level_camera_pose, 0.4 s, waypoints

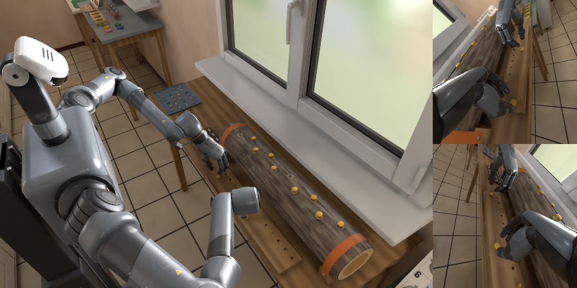R 13 873 615, -1 100 0, 12 0 99, 22, tips 16 27 124, 25 66 124, 6 66 125, -13 40 67. L -86 873 817, 1 100 0, -89 1 45, 23, tips 17 -27 124, 25 -66 124, 6 -66 124, -13 -40 66. Base. Camera 1802, -6 67 74, 100 10 0
R503718404499600500512500599022t500500500i500500500m500500500r500500500 L479718454501600500411501545023t500500500i500500500m500500500r500500500 B500500500

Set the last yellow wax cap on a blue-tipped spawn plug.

R504728405500600500512499599023 L480728454500600500411500545023t500501500
